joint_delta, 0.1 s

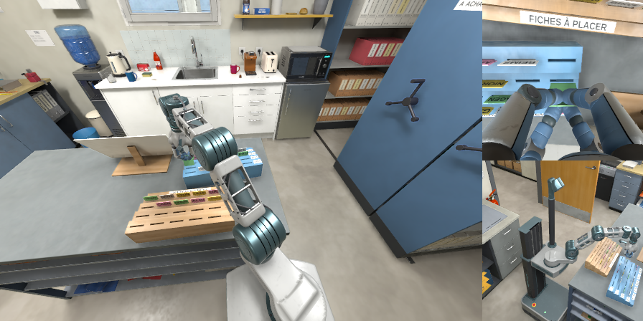R joints -33 0 39 56 1 82 -20, 615 361 173, 5 3 -100, 60 80 5, 3, tips 0 -11 157, 11 0 157, 0 11 157, -11 0 157. Torso joints 587. Base. Camera 23 156 703, 71 -6 -70, -9 -100 0

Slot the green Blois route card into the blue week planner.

R503501502515503481494497t500510495i485500492m500485492r515500492 B500500500
